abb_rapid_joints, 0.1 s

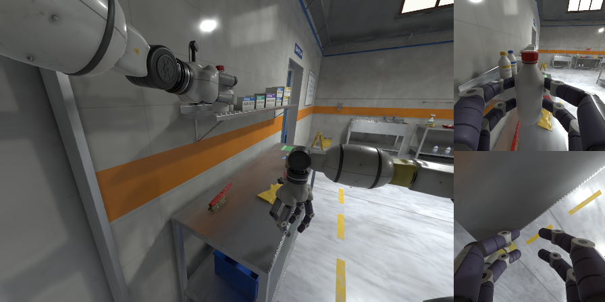R joints 109 69 -106 110 97 -90 133, 611 -544 108, 0 0 -100, -5 -100 0, 44, tips 30 -35 235, 29 35 235, -29 35 235, -29 -34 235. L joints 157 -5 -137 86 -20 -9 -83, 807 -277 690, 68 -72 -14, -72 -69 0, 59, tips 29 42 234, 29 -43 234, -29 -42 234, -29 43 234. Torso joints 626. Camera 156 -36 675, 88 -37 -31, -39 -92 0
T_ROB_R: MoveAbsJ [108.8,69.1,-105.6,110.0,96.9,-89.7,133.0], vmax, fine, tool0;
T_ROB_R: g_MoveTo 44.4;
T_ROB_R: Set_thumb [29.7,-34.9,234.5];
T_ROB_R: Set_index [29.5,35.1,234.7];
T_ROB_R: Set_middle [-29.5,34.7,234.7];
T_ROB_R: Set_ring [-29.5,-34.5,234.6];
T_ROB_L: MoveAbsJ [156.6,-5.0,-137.3,86.3,-20.3,-8.8,-82.6], vmax, fine, tool0;
T_ROB_L: g_MoveTo 59.4;
T_ROB_L: Set_thumb [29.3,41.6,234.1];
T_ROB_L: Set_index [29.5,-43.3,234.0];
T_ROB_L: Set_middle [-29.5,-42.4,234.0];
T_ROB_L: Set_ring [-29.5,42.9,233.9];
Set_torso [625.7];

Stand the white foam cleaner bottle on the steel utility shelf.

T_ROB_R: MoveAbsJ [108.6,69.0,-105.7,109.9,96.9,-89.6,132.9], vmax, fine, tool0;
T_ROB_R: g_MoveTo 44.2;
T_ROB_R: Set_thumb [29.5,-34.3,235.1];
T_ROB_R: Set_index [29.5,35.0,234.7];
T_ROB_R: Set_middle [-29.5,35.0,234.8];
T_ROB_R: Set_ring [-29.5,-34.2,234.5];
T_ROB_L: MoveAbsJ [156.1,-5.9,-138.3,84.8,-25.5,-8.5,-77.0], vmax, fine, tool0;
T_ROB_L: g_MoveTo 44.8;
T_ROB_L: Set_thumb [29.4,27.4,230.4];
T_ROB_L: Set_index [28.5,-18.3,227.0];
T_ROB_L: Set_middle [-30.5,-18.3,227.0];
T_ROB_L: Set_ring [-30.5,21.9,228.9];
Set_torso [626.5];
